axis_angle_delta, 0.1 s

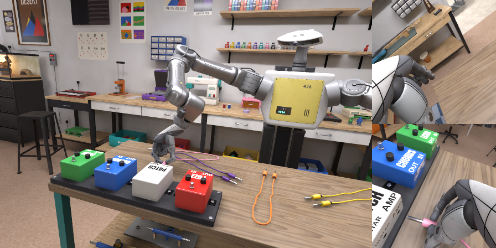R 647 -467 42, 33 20 -92, -4 -97 -23, 0, tips 18 39 123, 21 61 124, 7 49 67, -11 46 59. L 559 377 287, 0 0 -100, -100 0 0, 104, tips 9 10 133, 25 -112 135, 6 -113 135, -11 -113 131. Base. Camera 1285 -190 382, -92 -30 -26, -32 95 5

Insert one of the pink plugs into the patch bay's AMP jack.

right position: 0.6 0.0 0.0; rotation: -0.13 -0.78 0.61 0.6; thumb: 0.3 1.6 -0.8; index: 0.0 -1.3 -0.7; middle: 0.0 0.0 -0.1; ring: 0.0 0.0 0.0
left position: 0.0 0.0 0.0; rotation: -0.96 0.27 0.01 0.1
base: 0.0 0.0 0.0
